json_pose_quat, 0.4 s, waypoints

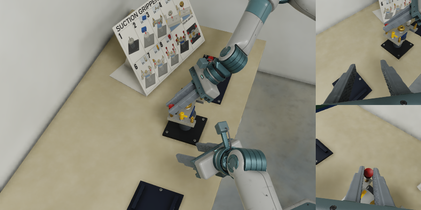R 707 57 1015, 60 41 -68, 57 -82 0, 20. L 581 264 1093, 60 -42 -68, -57 -82 0, 58. Base. Camera 428 942 2062, 23 -63 -75, -94 -35 1
{"right": {"position": [0.707, 0.057, 1.015], "rotation": [0.116, -0.876, -0.273, -0.380], "gripper": 0.020}, "left": {"position": [0.581, 0.264, 1.093], "rotation": [0.120, 0.874, -0.276, 0.381], "gripper": 0.058}, "base": [0.000, 0.000, 0.000]}

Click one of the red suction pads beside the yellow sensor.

{"right": {"position": [0.706, 0.057, 1.006], "gripper": 0.000}}
